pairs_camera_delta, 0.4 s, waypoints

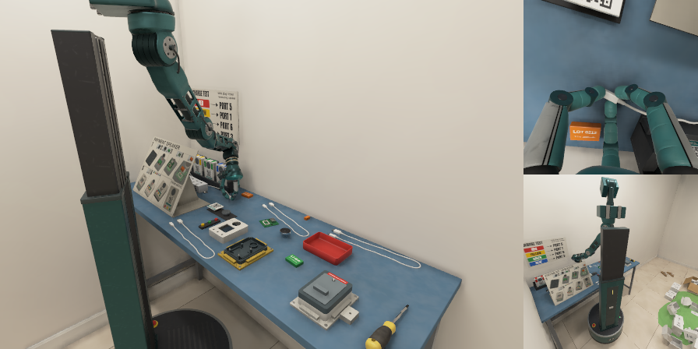R -147 104 1414, -9 95 30, -46 -30 83, 15, tips 0 -18 151, 14 8 153, -12 7 152. Base. Camera 1404, 0 -94 -33

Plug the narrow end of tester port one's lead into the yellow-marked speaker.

position x=-1 y=-10 z=-2 rotation rx=+0.3 ry=-0.1 rz=+0.2 grip=-14 thumb thumb_x=+0 thumb_y=+2 thumb_z=+0 index index_x=-6 index_y=-4 index_z=-2 middle middle_x=+4 middle_y=-2 middle_z=-2 | base forward=+0 left=+0 turn_left=+0.0
